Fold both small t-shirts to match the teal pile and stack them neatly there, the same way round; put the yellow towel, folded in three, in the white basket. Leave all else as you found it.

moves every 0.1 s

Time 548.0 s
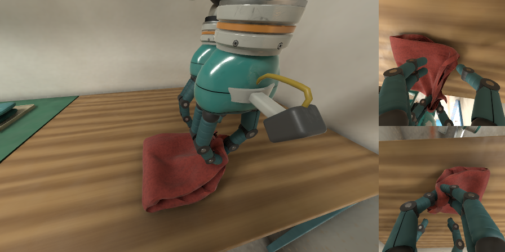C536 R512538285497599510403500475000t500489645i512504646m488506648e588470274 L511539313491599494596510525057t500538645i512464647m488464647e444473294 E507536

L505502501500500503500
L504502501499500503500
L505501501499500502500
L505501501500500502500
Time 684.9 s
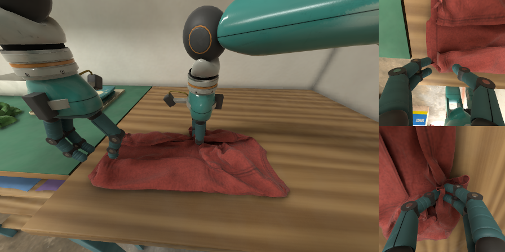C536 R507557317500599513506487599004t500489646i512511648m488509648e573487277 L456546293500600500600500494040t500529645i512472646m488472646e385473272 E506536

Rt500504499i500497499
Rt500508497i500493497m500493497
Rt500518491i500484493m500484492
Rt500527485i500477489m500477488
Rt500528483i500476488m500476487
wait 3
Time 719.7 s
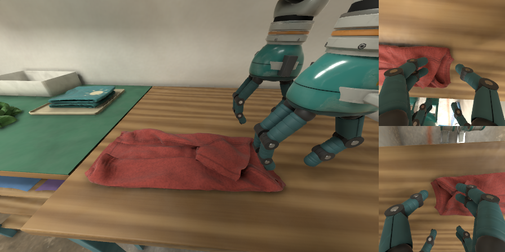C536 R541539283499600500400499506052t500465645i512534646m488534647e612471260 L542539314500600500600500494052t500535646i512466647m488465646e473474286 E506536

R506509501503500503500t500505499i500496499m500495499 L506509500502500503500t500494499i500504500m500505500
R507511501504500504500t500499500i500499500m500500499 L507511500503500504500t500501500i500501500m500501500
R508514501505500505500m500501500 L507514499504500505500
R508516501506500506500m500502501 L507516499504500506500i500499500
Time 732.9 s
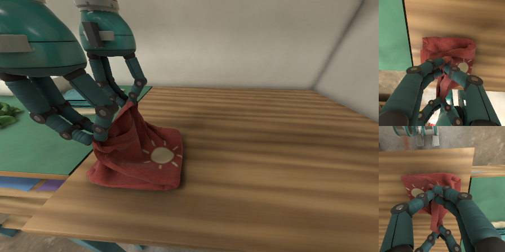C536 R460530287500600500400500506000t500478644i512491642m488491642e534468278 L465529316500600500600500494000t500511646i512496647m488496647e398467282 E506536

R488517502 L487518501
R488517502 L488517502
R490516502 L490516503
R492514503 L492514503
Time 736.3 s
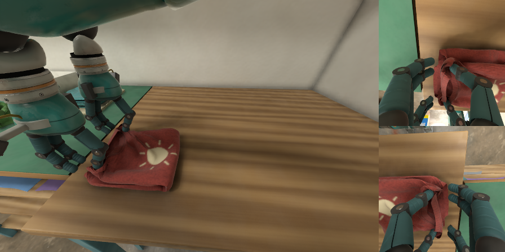C536 R446553291500600500400500506031t500474645i512522647m488522646e517481269 L450552321500600500600500494034t500526645i512476646m488475646e392477277 E506536

Ri500505500m500505500 L498500500t500502500i500497500m500497500
L498500500m500501500
L498500500
R499499501 L497499500m500501500
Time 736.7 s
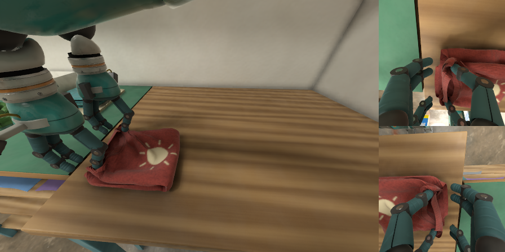C536 R446552291500600500400500506034t500474646i512525647m488525646e516481269 L449552321500600500600500494035t500526645i512475647m488475646e391476276 E506536

L497499500
L498500500
hold
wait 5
R500499500 L500499500
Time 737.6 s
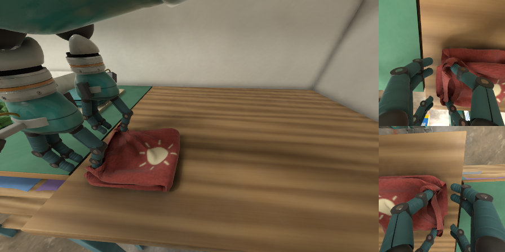C536 R446552291500600500400500506034t500474646i512525647m488525646e516481268 L448551321500600500600500494035t500526645i512475647m488475646e390476276 E506536

R501497500 L501497500
R501494500 L501494500
R502492500 L501493500
R502491500 L501492500
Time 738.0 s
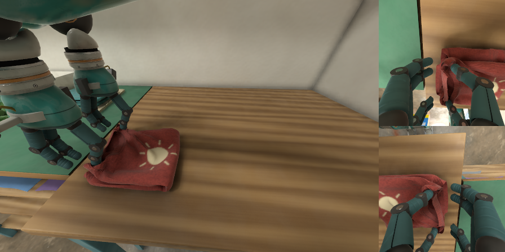C536 R447549291500600501400500506034t500474646i512525647m488525646e517480269 L449549321500600500600500494035t500526645i512475647m488475646e390475276 E506536

R501491500 L501491499
R501491499 L501491499
R501492499 L500492500
R501494500e501493502 L501494500
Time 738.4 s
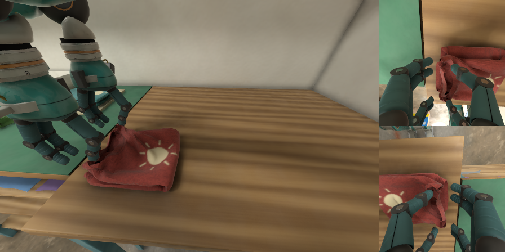C536 R447546291500600500400500506034t500474646i512525647m488525646e518478270 L449545321500600500600500494035t500526645i512475647m488475646e390473276 E506536

R501496501 L501496500
hold
R500499499
hold
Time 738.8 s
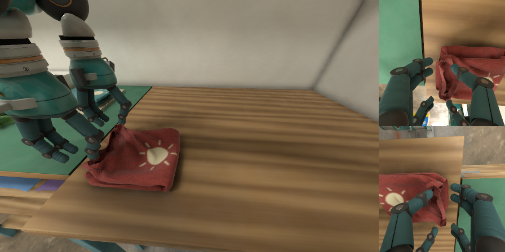C536 R447545291500600500400500506034t500474646i512525647m488525646e518476271 L449545320500600500600500494035t500526645i512475647m488475646e390473276 E506536

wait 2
R501500501
R502500501 L502500501 B499502500
R503500501 L503500501 B498503500
R504500501 L504500502 B498505500
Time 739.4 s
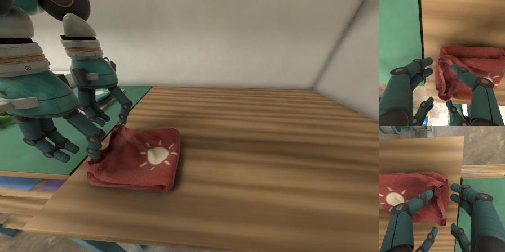C536 R448545291500600500400499506034t500474646i512525647m488525646e519476271 L450545321500600500600500494035t500526645i512475647m488475646e390473276 E506536

R506500502 L506500502 B497507499
R509501504 L508500503 B496508499
R509501503 L509500503 B496509499
R510500503 L510500503 B495511499
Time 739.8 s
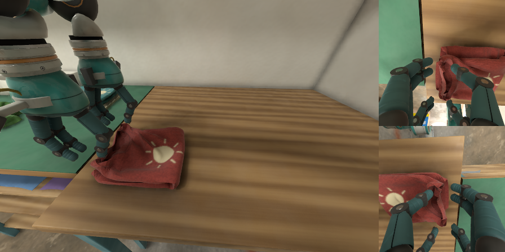C536 R451545293500600500400499506034t500474646i512525647m488525646e523476273 L453545322500600500600500494035t500526645i512475647m488475646e393474278 E506536

R512500504 L511500504 B495512499
R513500504 L512500504 B494513499
R513500505499499499500 L513500505 B494513499
R514500505 L514500505 B493514499
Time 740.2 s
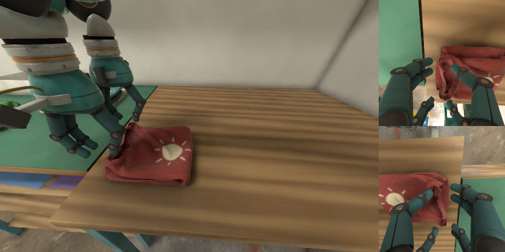C536 R457545294500600500400500506034t500474646i512525647m488525646e528476275 L458545324500600500600500494035t500526645i512475647m488475646e398475281 E506536

R514500505500500500500 L514500505 B493514499
R514500505 L514500505500499500500 B493515499
R514500505 L514500505 B493515499
R515500505 L515500505 B493515499
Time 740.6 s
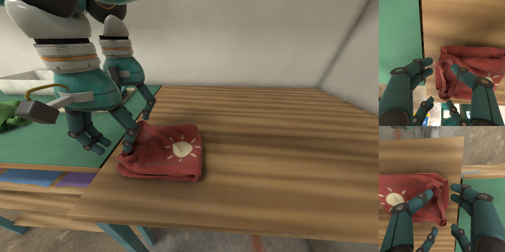C536 R463545297500600500400500506034t500474646i512525647m488525646e534477277 L464545326500600500600500495035t500526645i512475647m488475646e403476284 E506536

R514500505 L514500505 B493515499
R514500505 L513500505 B494514499
R513500505500499500500 L512500505 B494513499
R513500504 L512500505 B494512499
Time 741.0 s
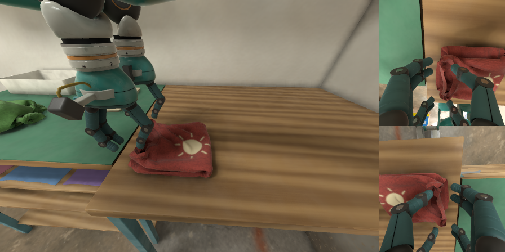C536 R469545299500600500400500505034t500474646i512525647m488525646e540477279 L470545328500600500600500495035t500526645i512475647m488475646e409476286 E506536

R512500504 L512500504 B495512499
R510500503e508496502 L510500503 B495511499
R508500503e507496502 L508500503 B496509499
R507500503 L507500503 B497507499
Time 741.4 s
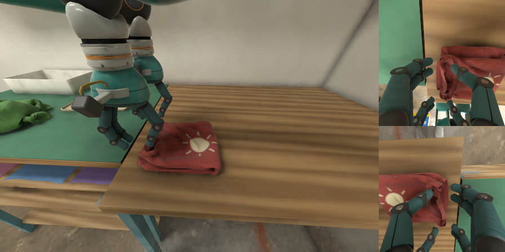C536 R473545300500600500400500505034t500474646i512525647m488525646e544476280 L474545330500600500600500495035t500526645i512475647m488475646e413477288 E506536

R506500502 L507500502 B497506499
R505500502 L505500502 B498504500
L502500501 B499503500
R501500500
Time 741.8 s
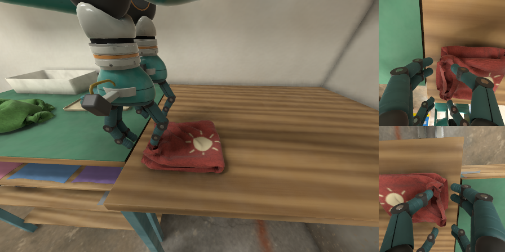C536 R475545301500600500400500505034t500474646i512525647m488525646e546476280 L476545330500600500600500495035t500526645i512475647m488475646e415477289 E506536

hold
hold
hold
hold
hold
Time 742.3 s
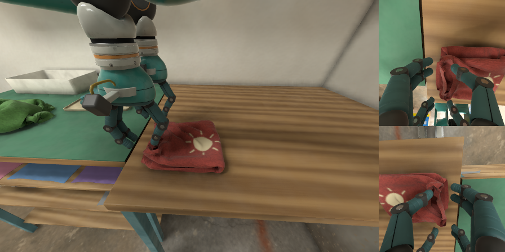C536 R475545301500600500400500505034t500474646i512525647m488525646e546476280 L476545330500600500600500495035t500526645i512475647m488475646e415477288 E506536

R502501500t500499500i500501500m500501500 L502501500t500501500i500499500m500499500
R505502500 L505502500
R507504500 L507504499
R508505500 L507505499
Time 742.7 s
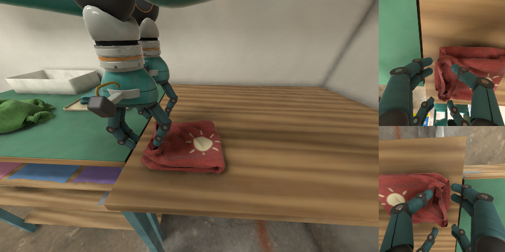C536 R477546301500600500400500505035t500473646i512526647m488525646e548476280 L478545330500600500600500495036t500527645i512474647m488474646e416478289 E506536

R505508499499500499500 L505508500
R502510499 L503510500500499499500
R500512500500500498500 L501511500500499497500
R498512501500500497500 L500510501500500497500
